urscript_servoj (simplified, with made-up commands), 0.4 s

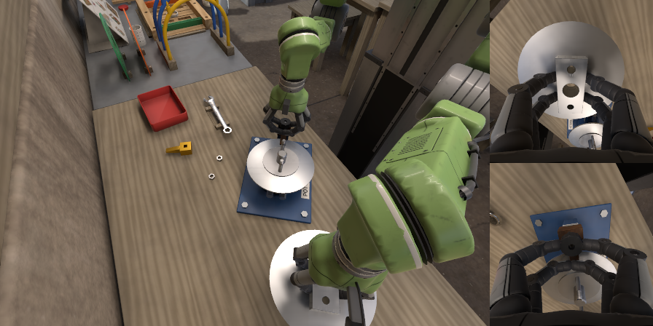R joints -35 -17 9 119 123 143 23, 298 -47 912, 0 0 -100, -71 71 0, 23, tips 18 -19 131, 18 21 130, -18 5 131, -18 -6 131. L joints 17 -12 57 63 127 140 -109, 474 317 975, 0 -1 -100, 78 -62 0, 35, tips 19 24 146, 18 -26 146, -18 -26 146, -18 25 146. Torso joints 836. Base. Camera 631 332 1416, -29 -52 -80, -88 48 0
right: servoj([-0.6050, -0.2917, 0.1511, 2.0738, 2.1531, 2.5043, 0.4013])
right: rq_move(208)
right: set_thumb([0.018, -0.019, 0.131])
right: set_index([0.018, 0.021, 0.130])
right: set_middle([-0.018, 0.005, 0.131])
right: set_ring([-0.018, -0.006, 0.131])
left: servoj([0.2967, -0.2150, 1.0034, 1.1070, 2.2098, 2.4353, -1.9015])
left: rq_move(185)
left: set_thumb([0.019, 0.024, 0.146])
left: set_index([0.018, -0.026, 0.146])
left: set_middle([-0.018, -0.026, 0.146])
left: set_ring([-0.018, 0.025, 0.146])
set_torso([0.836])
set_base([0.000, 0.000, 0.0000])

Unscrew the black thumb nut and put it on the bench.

right: servoj([-0.6599, -0.3259, 0.1529, 2.1064, 2.1509, 2.5032, -0.4999])
right: rq_move(237)
right: set_thumb([0.018, -0.009, 0.126])
right: set_index([0.018, 0.008, 0.124])
right: set_middle([-0.018, -0.008, 0.122])
right: set_ring([-0.018, 0.007, 0.122])
left: servoj([0.2962, -0.2214, 1.0165, 1.1074, 2.2006, 2.4475, -1.9100])
left: rq_move(215)
left: set_thumb([0.018, -0.013, 0.126])
left: set_index([0.018, 0.026, 0.112])
left: set_middle([-0.018, 0.026, 0.112])
left: set_ring([-0.018, -0.026, 0.112])
set_base([0.000, 0.000, 0.0001])
